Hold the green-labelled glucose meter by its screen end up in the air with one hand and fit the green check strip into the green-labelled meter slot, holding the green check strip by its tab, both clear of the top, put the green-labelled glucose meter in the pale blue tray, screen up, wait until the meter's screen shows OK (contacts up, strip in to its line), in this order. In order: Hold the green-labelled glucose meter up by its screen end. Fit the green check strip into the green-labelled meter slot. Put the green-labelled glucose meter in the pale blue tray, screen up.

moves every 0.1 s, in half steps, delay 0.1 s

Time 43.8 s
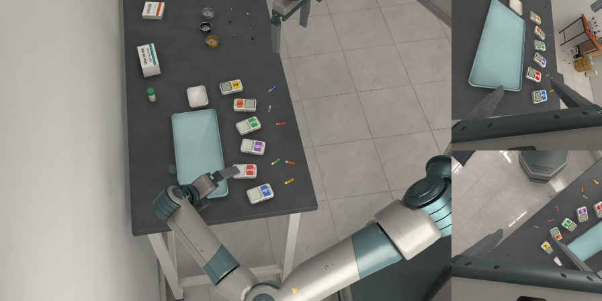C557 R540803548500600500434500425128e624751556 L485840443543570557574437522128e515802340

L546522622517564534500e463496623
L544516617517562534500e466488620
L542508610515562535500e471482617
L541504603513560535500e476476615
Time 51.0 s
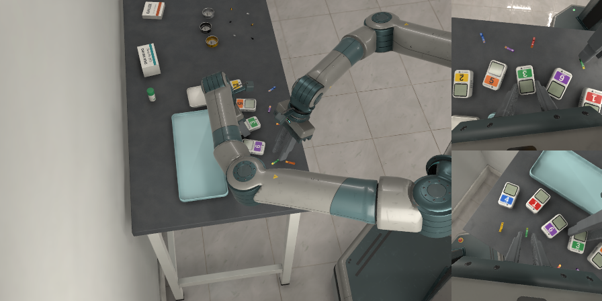C557 R529849469474595484447500585024e608790538 L502856501527596511539500408044e506785411

L502502501500500500490
L502500501500500500490
L503488499500500500490
L501472496
L497440486
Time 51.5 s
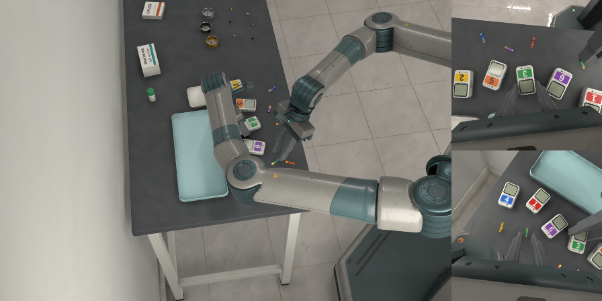C557 R529849469474595484447500585024e608790538 L502856501527596512539500408044e506784411

L491414473500502500500
L479406447500506500500
L467416423500510500500
L459442404498512499500e482468429
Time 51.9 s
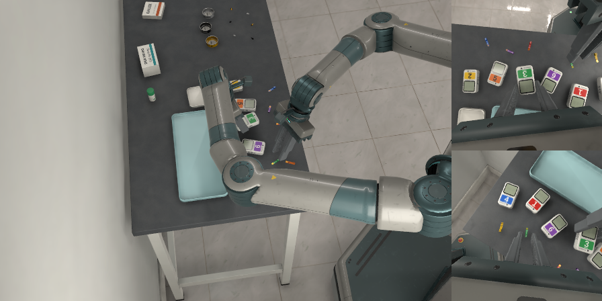C557 R529849469474595484447500585024e608790538 L500845497527596512538500408044e504778406

L458464401498510499500
L466480419498508499500
L477490442
L489494468
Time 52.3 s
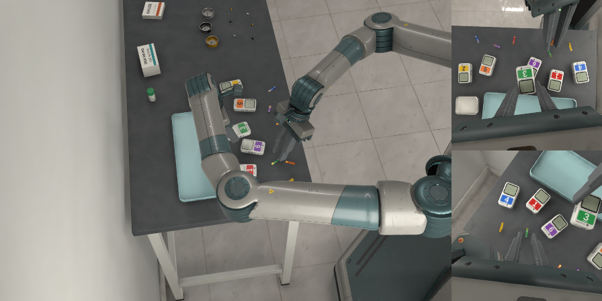C557 R529849469474595484447500585024e608790538 L493837481528596510533500406044e501774393

L497498486500502500500
hold
hold
hold
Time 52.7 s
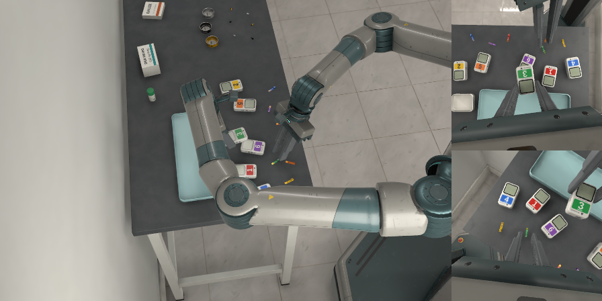C557 R529849469474595484447500585024e608790538 L491837477528596509531500405044e500774390

R503506499
R503516499
R503524499500502500500
R503526499
R503522499
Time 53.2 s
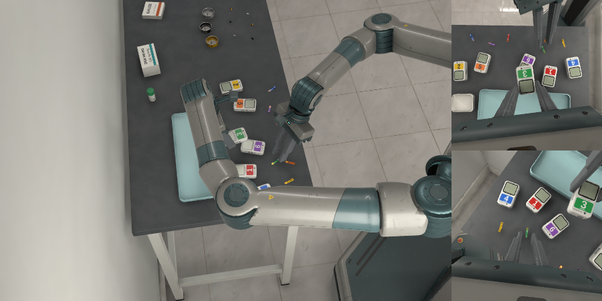C557 R529852469474595484447500585024e608792538 L491837477528596509531500405044e500774390

R504518500
R503514499
R502510501
hold
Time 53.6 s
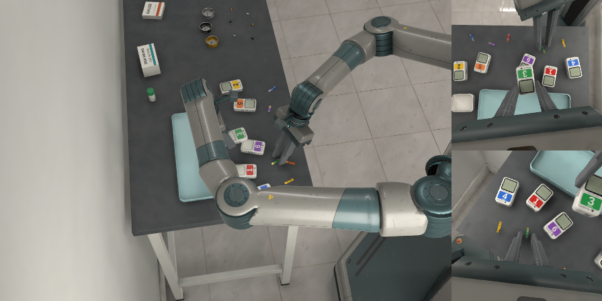C557 R529855469474595484448500585024e609794537 L491837477528596509531500405044e500774390

L503496499
hold
hold
R504498500500500500476
hold
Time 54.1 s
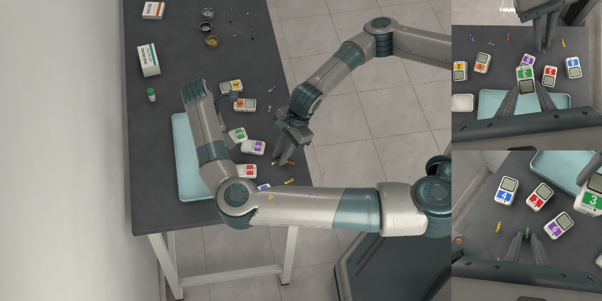C557 R529856469474595484448500585024e609794537 L491837477528596509531500405044e500774390

hold
hold
R502492501
R502480501
R500456506500502500500
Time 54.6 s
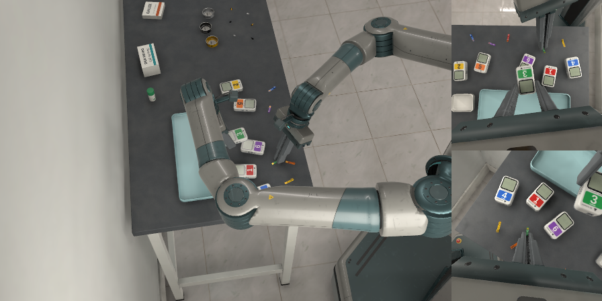C557 R529856469474595484448500585005e609794537 L491837477528596509531500405044e500774390

R497430518500508500500
R489410541500516500500
R477404568500526500500
R460416585500532500500
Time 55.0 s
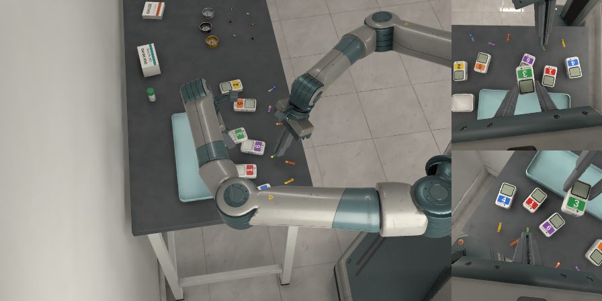C557 R528847472473595485451500587005e609789539 L491837477528596509531500405044e500774390

R441440583500532500500
R436466562500524500500
R443482532
R462492511
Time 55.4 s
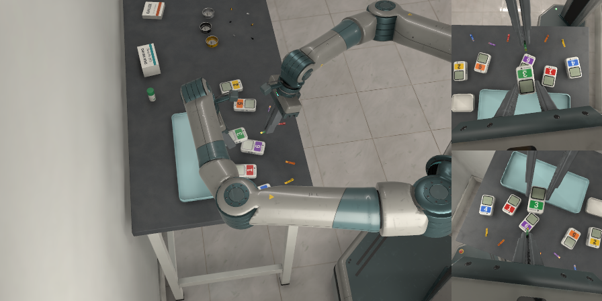C557 R519835485472595490467501594005e608781540 L491837477528596509531500405044e500774390

hold
hold
hold
R503498499
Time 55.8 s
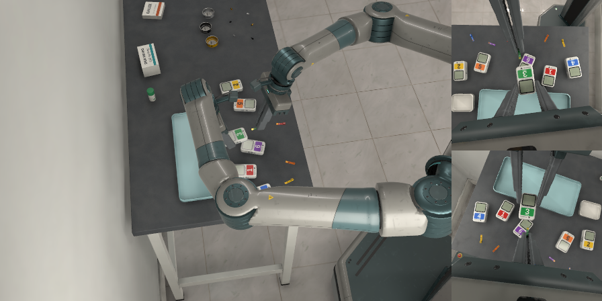C557 R514835486471595491469500595005e605780538 L491837477528596509531500405044e500774390

hold
hold
hold
R494498498
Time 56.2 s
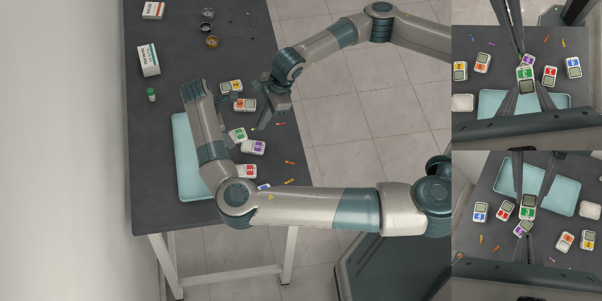C557 R514835486471595491469500595005e605780538 L491837477528596509531500405044e500774390

R487498495
R481498493
R483498494
R488496493
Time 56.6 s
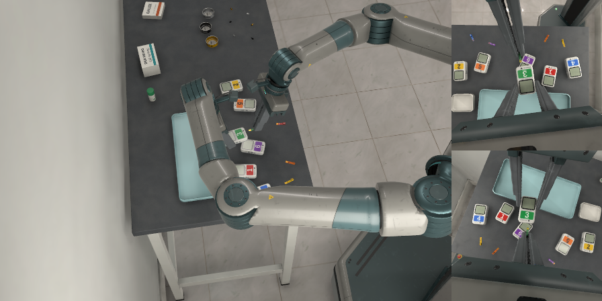C557 R511835485471595491469500595005e604780536 L491837477528596509531500405044e500774390

R493496497
hold
R500498500
hold
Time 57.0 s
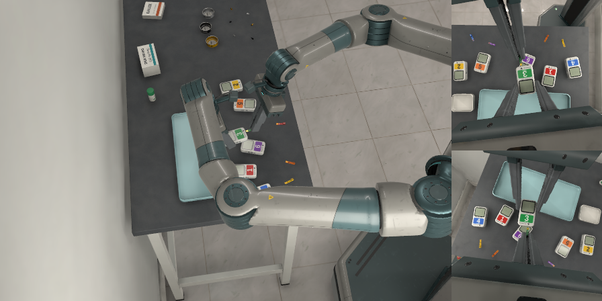C557 R510835485471595491469500595005e602779535 L491837477528596509531500405044e500774390

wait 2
R503498499
R501498498
R497498497
R496498499
R496498499
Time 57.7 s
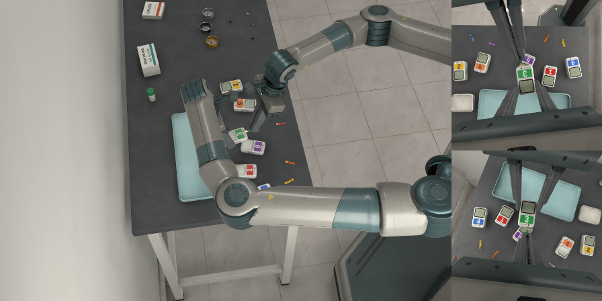C557 R509835485471595491469500595005e602779534 L491837477528596509531500405044e500774390

R496498499
hold
hold
hold
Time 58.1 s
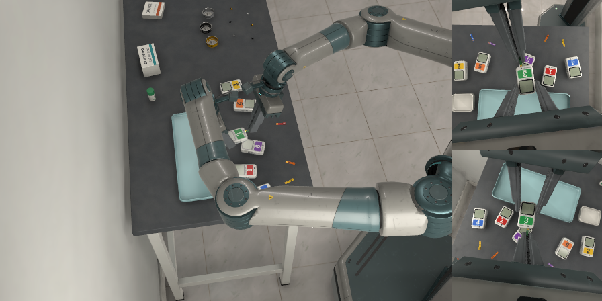C557 R508835484471595491469500595005e601779533 L491837477528596509531500405044e500774390

R499498497
R495498496
R491498495
R491496496
R493496497
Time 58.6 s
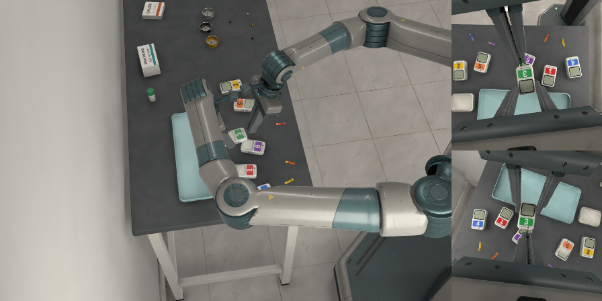C557 R507835484471595491469500595005e600779532 L490837477528596509531500405044e500774390

hold
R504498500
R508498501
hold
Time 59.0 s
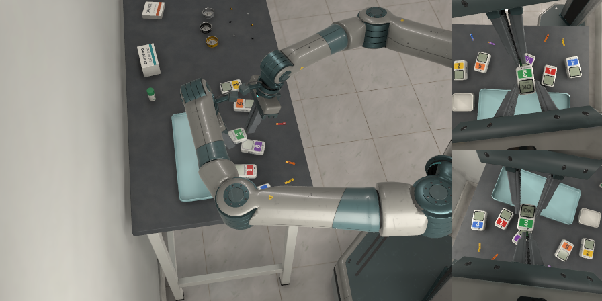C557 R506835484471595491469500595005e600779531 L491837477528596509531500405044e500774390

hold
hold
hold
R504498501500500500515
hold
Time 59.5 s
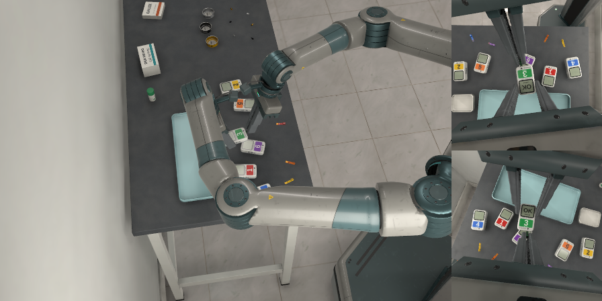C557 R507835484471595491469500595005e600779532 L491837477528596509531500405044e500774390

hold
hold
R510496502
R523492507
R544482512 L499498497
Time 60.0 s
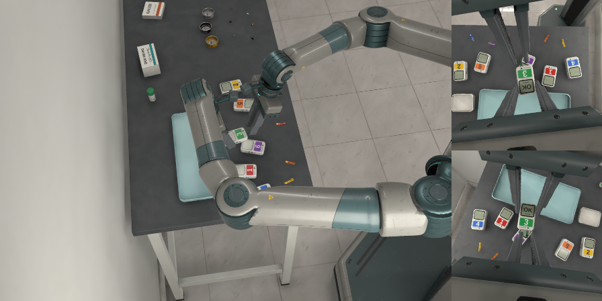C557 R508835484471595491469500595020e601779532 L491837477528596509531500405044e500774390

R569470522 L488498493
R584456527 L468498482500496500500
R592446528 L445500464500488500500
R581444524 L427506445500482500500
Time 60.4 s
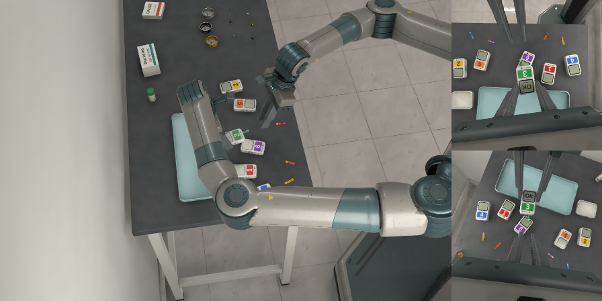C557 R518830488470595491469499595020e607778540 L487837475528595509532500405044e500774390

R564454518 L416514428499474502500e498504459
R541466511 L414526421499472502500e500506453
L415538419499470502500e502512456
L427554426500474500500e502520467
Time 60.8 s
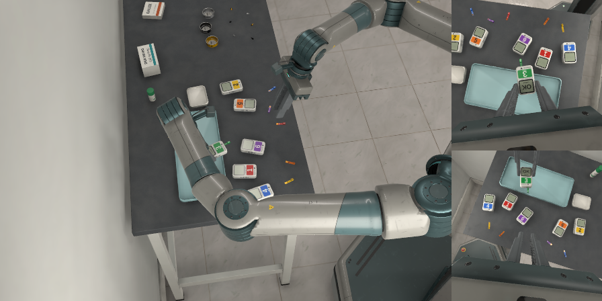C557 R528823491470595491469499595020e614774548 L473840464526596513546500411044e500774383

L441566440500482500500
L461568456499490502500
L478554474
L493536489
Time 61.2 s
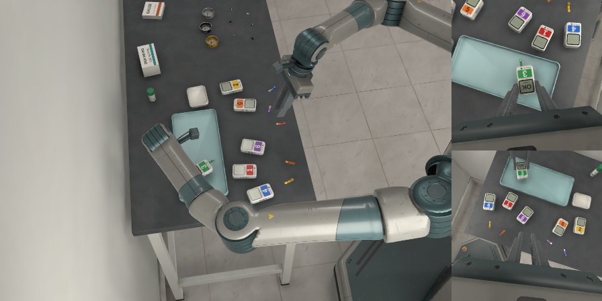C557 R528822491471595491469500595020e614774548 L463851454525595516554500416044e500778377

R504498500 L501518498
L504508500
hold
hold
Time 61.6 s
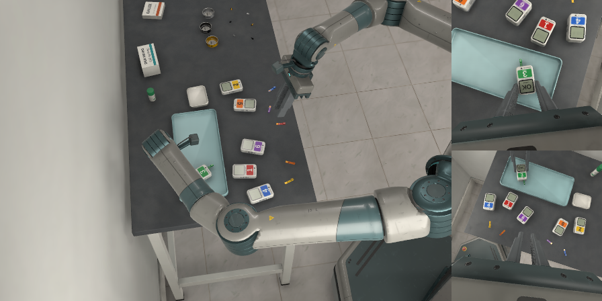C557 R529822491471595491469500595020e614774548 L462855453524596516555500416044e501781377

hold
L502496501500500500516
hold
hold
